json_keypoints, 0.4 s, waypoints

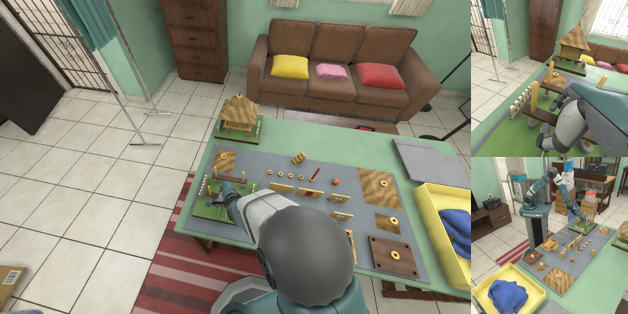R -7 564 79, -45 21 -87, 53 84 -7, 16, tips 16 25 107, 17 68 108, 6 44 65. Base. Head 72 54. Camera -37 242 803, 18 55 -81, 95 -32 0
{"arm": {"points": [46.6, 538.2, 182.6, -17.1, 548.6, 79.8, 2.2, 579.1, 77.3], "thumb": [16.3, 25.0, 107.4], "index": [17.1, 68.2, 107.8], "middle": [6.3, 44.2, 65.3]}, "base": [0.0, 0.0, 0.000], "head": [1.248, 0.949]}

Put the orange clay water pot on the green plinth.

{"arm": {"points": [46.2, 537.7, 191.3, -17.6, 547.7, 88.5, 2.4, 579.2, 86.0], "thumb": [16.2, 24.4, 107.5], "index": [16.8, 69.6, 107.3], "middle": [6.3, 44.1, 73.0]}}
